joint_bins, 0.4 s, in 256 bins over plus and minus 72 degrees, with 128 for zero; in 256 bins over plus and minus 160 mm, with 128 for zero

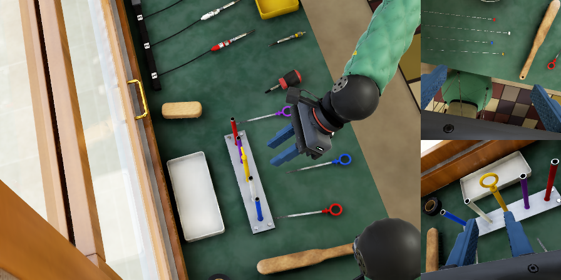R joints -41 101 42 128 54 -53 -107, 740 -449 151, 75 0 -66, -13 -98 -15, 35. L joints 93 15 -64 102 97 -116 89, 676 -102 304, 0 0 -100, 0 -100 0, 110. Torso joints 491. Camera 856 85 1311, 0 -46 -89, -96 24 -13

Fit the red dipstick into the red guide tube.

125 136 133 133 153 107 201 92 128 128 128 128 128 128 128 255 128
